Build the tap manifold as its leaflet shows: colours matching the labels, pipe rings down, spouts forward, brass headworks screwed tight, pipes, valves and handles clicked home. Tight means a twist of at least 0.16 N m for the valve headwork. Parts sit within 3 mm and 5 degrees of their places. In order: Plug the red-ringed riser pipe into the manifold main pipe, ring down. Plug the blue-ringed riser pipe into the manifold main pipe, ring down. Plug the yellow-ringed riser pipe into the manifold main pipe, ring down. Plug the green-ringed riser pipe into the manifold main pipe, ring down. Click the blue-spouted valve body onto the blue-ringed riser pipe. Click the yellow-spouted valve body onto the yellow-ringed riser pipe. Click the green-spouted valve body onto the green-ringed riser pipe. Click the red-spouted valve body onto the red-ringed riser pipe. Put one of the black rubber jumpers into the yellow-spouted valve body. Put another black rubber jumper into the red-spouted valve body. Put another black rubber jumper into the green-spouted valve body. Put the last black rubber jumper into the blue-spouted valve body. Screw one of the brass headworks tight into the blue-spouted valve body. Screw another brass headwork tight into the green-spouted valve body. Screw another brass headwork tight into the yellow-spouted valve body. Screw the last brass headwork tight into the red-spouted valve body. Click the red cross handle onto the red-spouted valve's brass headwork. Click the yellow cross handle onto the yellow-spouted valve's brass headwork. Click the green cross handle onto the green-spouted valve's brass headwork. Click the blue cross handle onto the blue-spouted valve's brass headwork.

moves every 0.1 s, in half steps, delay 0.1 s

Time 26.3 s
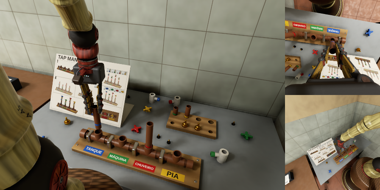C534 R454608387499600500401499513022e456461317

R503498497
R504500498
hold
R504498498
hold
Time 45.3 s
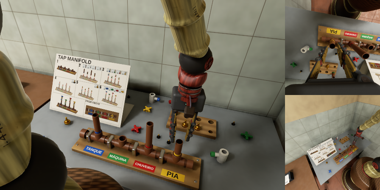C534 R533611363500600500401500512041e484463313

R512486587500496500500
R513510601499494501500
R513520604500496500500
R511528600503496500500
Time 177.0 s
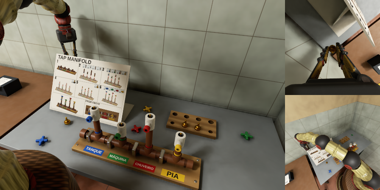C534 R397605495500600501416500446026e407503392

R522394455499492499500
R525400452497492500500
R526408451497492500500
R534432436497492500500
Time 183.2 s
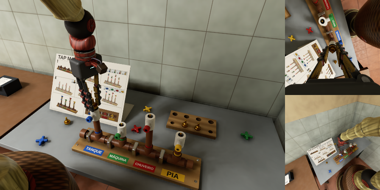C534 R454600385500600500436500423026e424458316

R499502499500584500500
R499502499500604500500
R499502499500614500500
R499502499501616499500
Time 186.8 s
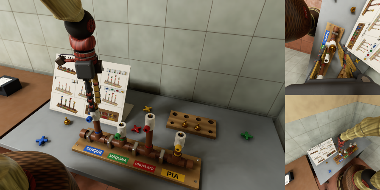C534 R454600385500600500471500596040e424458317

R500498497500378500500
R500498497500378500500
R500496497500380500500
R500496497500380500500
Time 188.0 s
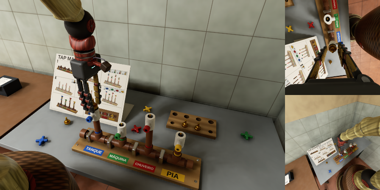C534 R454601385500600500476500403040e424458317

R500496497501378501500
R500496497500382500500
R501498499500400500500
R500498500500426500460
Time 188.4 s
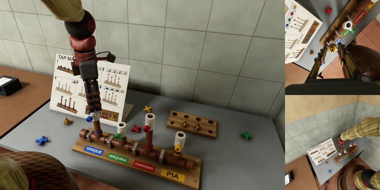C534 R454600385500600500557500418040e424458316

R499498499500458500500
hold
R500496497
hold
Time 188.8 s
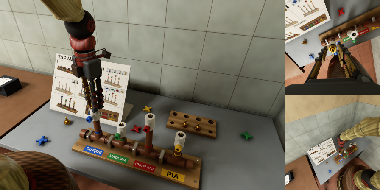C534 R454600385500600500576500435031e424458317

hold
hold
hold
hold
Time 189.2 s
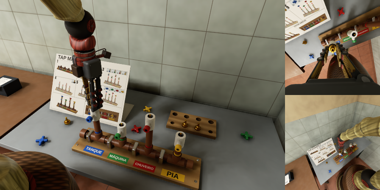C534 R454600385500600500576500435027e424458317

hold
hold
hold
R500496497500526500500
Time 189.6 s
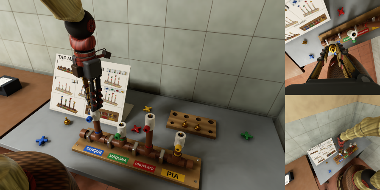C534 R454600385500600500576500435027e424458317

R500496497500556500500
R501498499500588500500
R501498499500608500500
R500498497500620500500
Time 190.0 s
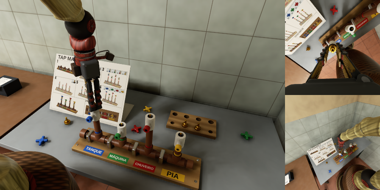C534 R454601385500600500540500408027e425458317

R500498497499622499500
R500496497499622499500
R500496497500622500500
R500498497500622500500
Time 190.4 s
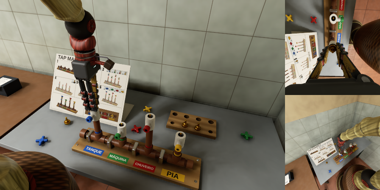C534 R454601385500600500455500411027e424458316

R500498497500622500500
R500498497499620499500
R500498497499620499500
R500498497500622500500
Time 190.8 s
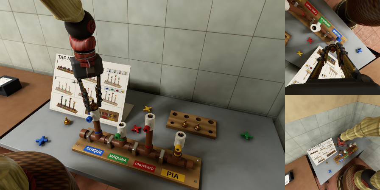C534 R454601385500600500403500476027e424458317

R500496497500622500500
R499496499500622500500
R500496500500622500500
R500498500500622500500
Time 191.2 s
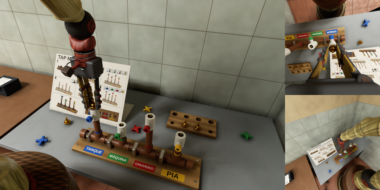C534 R454601385500600500419500559027e424458317

R500498500500622500500
R499498499500622500500
R500498500500622500500
R501498499499622499500
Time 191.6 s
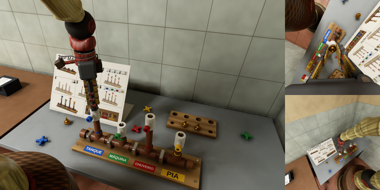C534 R454601385500600500493500600027e425458317

R501498499499622499500
R501498499499622499500
R501498499500622500500
R501498499500622500500
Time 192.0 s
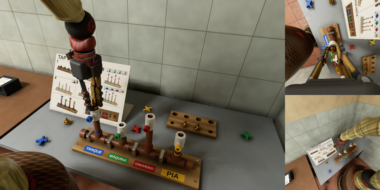C534 R454601385500600500572500569027e425458317

R501498499500618500500
R501496499499600499500
R501496499500576500514
R501496499500542500500
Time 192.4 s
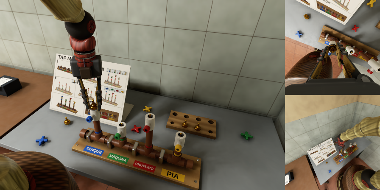C534 R454601385500600500600500500027e425458317

R501496499500516500500
hold
R500498497
hold
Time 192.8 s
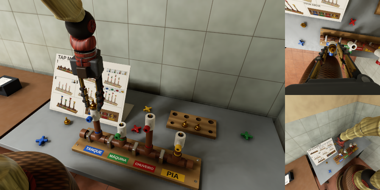C534 R454601385500600500599500487041e425458317

hold
hold
R500498497500496500500
R500498497500474500500
R500498497500444500500
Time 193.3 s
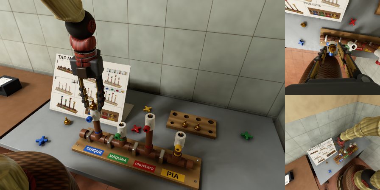C534 R454601385500600500599500490041e425458317

R499496499500414500500
R499496499501392501500
R500498497501382501500
R501498496500378500500
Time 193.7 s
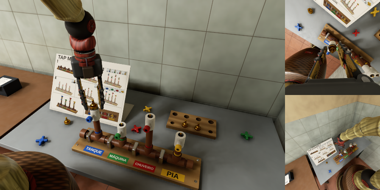C534 R454601385500600500585500552041e425458317

R500498497500378500500
R499496499500378500500
R500498497500378500500
R501498499500378500500
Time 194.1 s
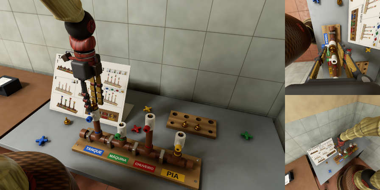C534 R454601385500600500515500599041e424458317

R501498499500380503500
R501496499500380503500
R500496497500378500500
R500496497501378499500
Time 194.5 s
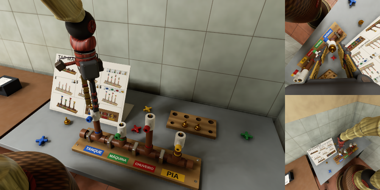C534 R454601385500600500434500576041e425458317

R500498497500378500500
R500498497500378500500
R499498499500378500500
R499498499500380500500
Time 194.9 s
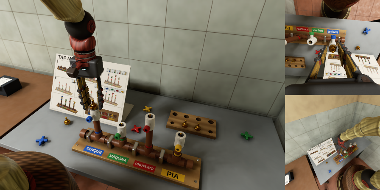C534 R454601385500600500400500498041e425458317

R500498497500380500500
R500498497501378501500
R500496497501378501500
R501496499500378500500
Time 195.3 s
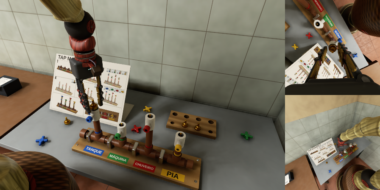C534 R454601385500600500437500422041e425458317

R501496499500378500500
R499498499500378500500
R500498497500380500500
R500498497500382500500
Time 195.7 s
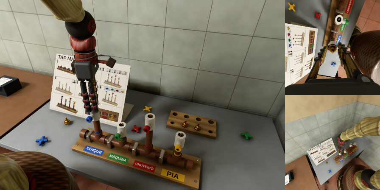C534 R454601385500600500519500402041e425458317

R500496497500400500500
R499496499501424501460
R500498497501458501500
R500498497
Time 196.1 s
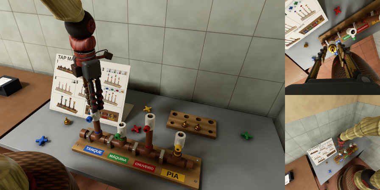C534 R454601385500600500574500433041e425458317

hold
hold
hold
hold
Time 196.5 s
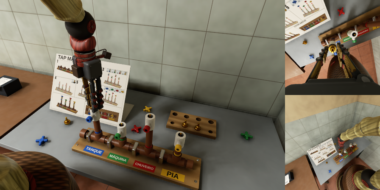C534 R454601385500600500576501435028e425458317

hold
hold
hold
hold
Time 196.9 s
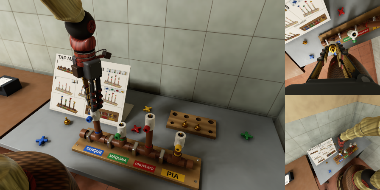C534 R454601385500600500576501435027e425458317

hold
R500498497500526500500
R500498497499556499500
R500498497499588499500
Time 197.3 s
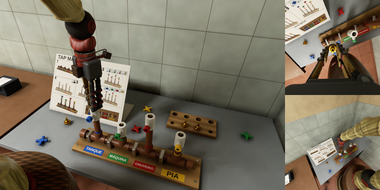C534 R454601385500600500567501426027e425458317

R500498497500608500500
R500498497500620500500
R500498497499622499500
R500498497499622499500
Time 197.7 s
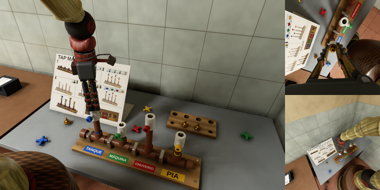C534 R454601385500600501497501400027e425458317

R500498497500622500500
R500498497500622500500
R500498497500622500500
R500498497499622501500
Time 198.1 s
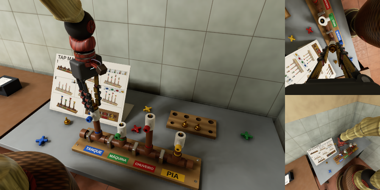C534 R454601385500600501422501438027e425458317

R499498499499622501500
R499498499500622500500
R499498499500622500500
R499498499500622500500
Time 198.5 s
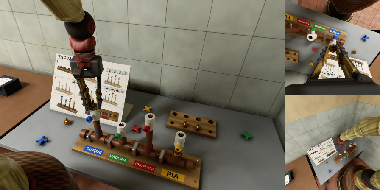C534 R454601385501600500402500520027e425458317

R500498500500622500500
R500498500500622500500
R500498500500622500500
R500498500500622500500
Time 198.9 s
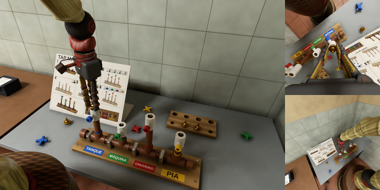C534 R454601385500600500452500588027e425458318

R500498500500622500500
R500498500500622500500
R501498499500622500500
R501498499500622500500
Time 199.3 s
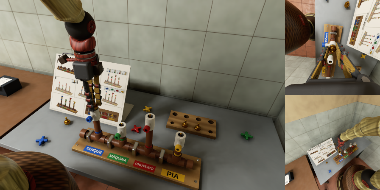C534 R454601385500600500537500593027e425458318

R501498499499622499500
R501498499499622499500
R501498499500618500500
R501498499500600500500
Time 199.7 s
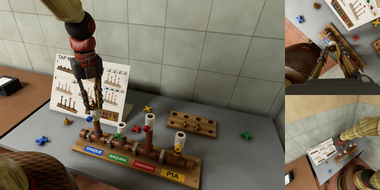C534 R454601385500600500595500532027e425458318

R501498499500576500514
R501498499500542500500
hold
R501498499500502500500
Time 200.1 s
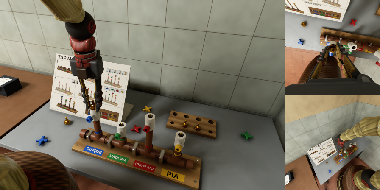C534 R454601385500600500599500487027e425458318

hold
Re497506494
hold
hold
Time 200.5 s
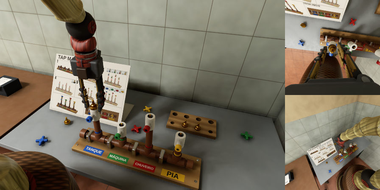C534 R454601385500600500599500487041e425458317

R500496497
hold
R500498497500496500500
R499498499500474500500
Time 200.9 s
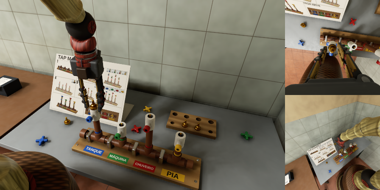C534 R454601385500600500599500488041e425458317

R499496499500446500500
R500496497500414500500
R500496497500392500500
R500498497501382501500
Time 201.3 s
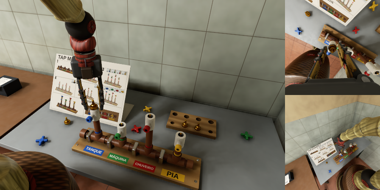C534 R454601385500600500591500542041e425458317

R501498499501378501500
R501498499500378500500
R500496497500378500500
R499496499500380500500
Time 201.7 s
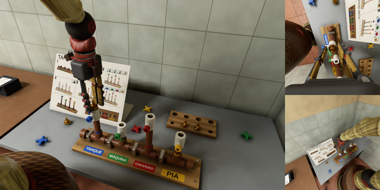C534 R454601385500600500527500596041e425458317

R500498497501380501500
R500498497500380500500
R500498497500378500500
R501496499500378500500
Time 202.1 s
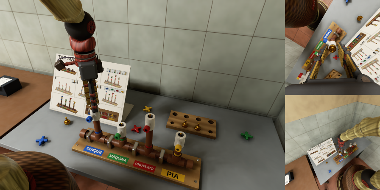C534 R454601385500600500444500583041e425458317

R501498499499380501500
R500498497500380500500
R499498499500380500500
R500496497501378501500
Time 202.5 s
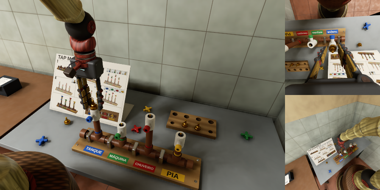C534 R454601385500600500401500511041e425458317

R500496497500378500500
R500498497500380500500
R499498499500384500500
R501498499500400500500
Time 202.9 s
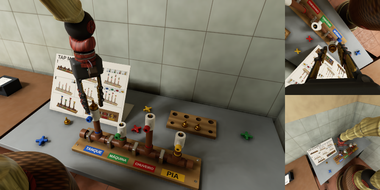C534 R454601385500600500426500432041e425458317

R501496499500424500460
R500496497500458500500
hold
hold
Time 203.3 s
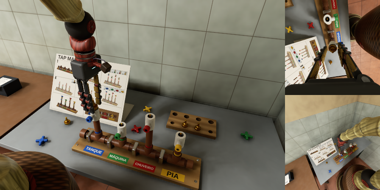C534 R454601385500600500455500411040e425458317

hold
hold
hold
hold
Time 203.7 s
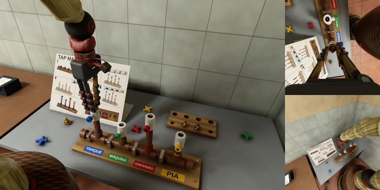C534 R454601385500600500455500411027e425458317

hold
hold
hold
hold
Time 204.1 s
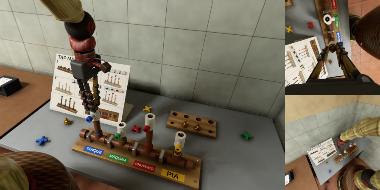C534 R454601385500600500455500411026e425458317

R501498499500524500500
R501498499500552500500
R499498499500582500500
R499498499500600500500
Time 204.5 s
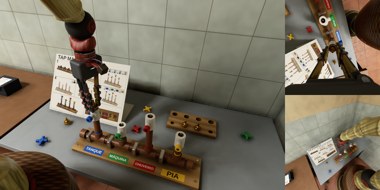C534 R454601385500600500428500431026e425458317

R501498499500610500500
R501498499500614500500
R501498499501614499500
R500498497501614499500
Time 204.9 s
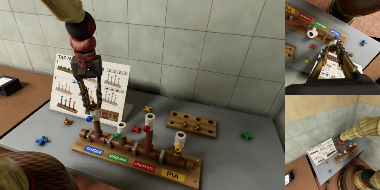C534 R454601385500600500400500503026e425458317

R501498499500614500500
R501498499500614500500
R501498499499612499500
R501498499500612497500
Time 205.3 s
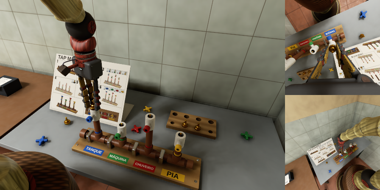C534 R454601385500600500434500575026e425458318

R501498499499614499500
R501498499499612499500
R500498497499600499500
R500498497499586499500
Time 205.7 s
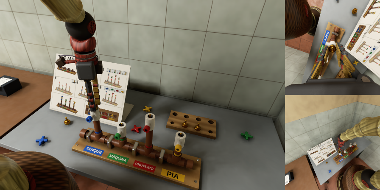C534 R454601385500600500505500600026e425458318

R500498497499570499500
R500498497499556499500
R500498497499542499500
R501498499500532500500
